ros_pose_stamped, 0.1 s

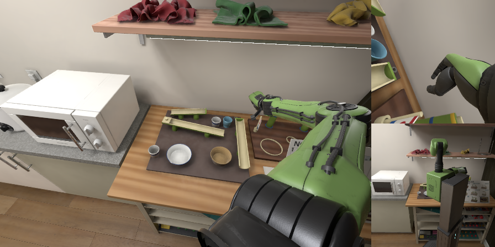R 389 -790 155, 9 -58 -81, 90 -31 32, 12, tips 15 28 124, 15 66 126, 6 44 74, -10 40 66. Base. Head -40 45. Camera 112 -53 694, 54 -45 -70, -64 -77 0
pose: {position: {x: 0.3894, y: -0.7903, z: 0.1551}, orientation: {x: 0.800, y: 0.515, z: -0.127, w: 0.281}}
gripper: {position: 0.0119}
thumb: {thumb_x: 0.0151, thumb_y: 0.0278, thumb_z: 0.1243}
index: {index_x: 0.0152, index_y: 0.0656, index_z: 0.1257}
middle: {middle_x: 0.0064, middle_y: 0.0439, middle_z: 0.0744}
ring: {ring_x: -0.0098, ring_y: 0.0400, ring_z: 0.0656}
base: {forward: 0.0000, left: 0.0000, turn_left: 0.000}
head: {pan: -0.696, tilt: 0.782}

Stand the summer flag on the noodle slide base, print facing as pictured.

pose: {position: {x: 0.3885, y: -0.7882, z: 0.1541}, orientation: {x: 0.837, y: 0.444, z: -0.127, w: 0.294}}
gripper: {position: 0.0122}
thumb: {thumb_x: 0.0152, thumb_y: 0.0276, thumb_z: 0.1243}
index: {index_x: 0.0150, index_y: 0.0659, index_z: 0.1257}
middle: {middle_x: 0.0064, middle_y: 0.0438, middle_z: 0.0741}
ring: {ring_x: -0.0099, ring_y: 0.0400, ring_z: 0.0657}
